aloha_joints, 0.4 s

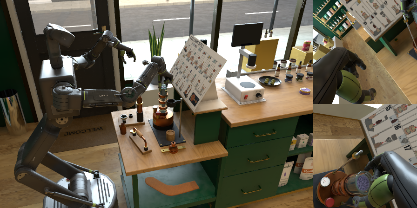R joints 79 3 -52 56 57 -81 0, 626 22 295, -5 -7 -100, 74 67 -8, 41, tips 15 8 124, 15 85 125, 6 44 73, -10 41 63, -21 40 57. L joints 53 59 -15 120 65 -95 27, 470 306 383, 18 -3 -98, -97 17 -18, 31, tips 15 -15 124, 15 -78 125, 6 -43 74, -10 -40 66, -21 -39 59. Torso joints 400. Base. Camera 159 -1460 1074, 24 83 -50, 96 -28 -1
[0.918, 1.021, -0.263, 2.094, 1.128, -1.655, 0.473, 0.32, 0.015, -0.015, 0.124, 0.015, -0.078, 0.125, 0.006, -0.043, 0.074, -0.010, -0.040, 0.066, -0.021, -0.039, 0.059, 1.387, 0.052, -0.901, 0.982, 0.990, -1.419, 0.004, 0.43, 0.015, 0.008, 0.124, 0.015, 0.085, 0.125, 0.006, 0.044, 0.073, -0.010, 0.041, 0.063, -0.021, 0.040, 0.057, 0.400, 0.000, 0.000, 0.000]

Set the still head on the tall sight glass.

[0.918, 1.021, -0.263, 2.095, 1.128, -1.655, 0.473, 0.32, 0.015, -0.015, 0.124, 0.015, -0.079, 0.125, 0.006, -0.044, 0.073, -0.010, -0.040, 0.066, -0.021, -0.039, 0.059, 1.471, 0.042, -0.877, 0.886, 0.982, -1.451, 0.024, 0.43, 0.015, 0.008, 0.124, 0.015, 0.085, 0.125, 0.006, 0.044, 0.074, -0.010, 0.041, 0.065, -0.021, 0.040, 0.059, 0.400, 0.000, 0.000, 0.000]
